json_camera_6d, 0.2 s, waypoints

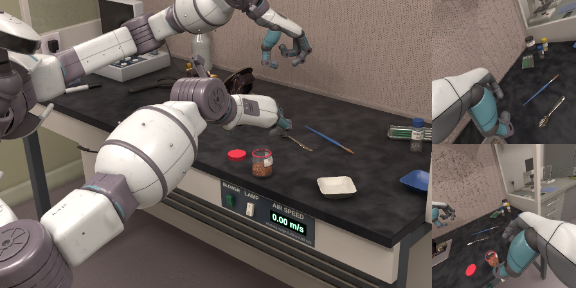R 79 -37 1424, -2 33 94, 100 -5 3, 75, tips 21 11 154, 30 106 155, 6 106 155. L 193 -213 1781, 4 91 41, -96 15 -24, 23, tips 24 -25 134, 26 -83 135, 8 -55 93. Camera 744, -5 -91 -42
{"right": {"position": [0.079, -0.037, 1.424], "rotation": [-0.058, -0.943, 0.327, 0.998, -0.050, 0.034], "gripper": 0.075, "thumb": [0.021, 0.011, 0.154], "index": [0.030, 0.106, 0.155], "middle": [0.006, 0.106, 0.155]}, "left": {"position": [0.193, -0.213, 1.781], "rotation": [0.278, 0.389, -0.878, -0.960, 0.150, -0.237], "gripper": 0.023, "thumb": [0.024, -0.025, 0.134], "index": [0.026, -0.083, 0.135], "middle": [0.008, -0.055, 0.093]}}

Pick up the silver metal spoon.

{"right": {"position": [0.096, -0.009, 1.460], "rotation": [-0.072, -0.985, 0.158, 0.997, -0.067, 0.038], "gripper": 0.075, "thumb": [0.021, 0.010, 0.154], "index": [0.030, 0.106, 0.155], "middle": [0.006, 0.107, 0.154]}, "left": {"position": [0.210, -0.168, 1.761], "rotation": [0.369, 0.374, -0.851, -0.928, 0.194, -0.317], "gripper": 0.014, "thumb": [0.024, -0.034, 0.133], "index": [0.025, -0.082, 0.135], "middle": [0.008, -0.055, 0.093]}}
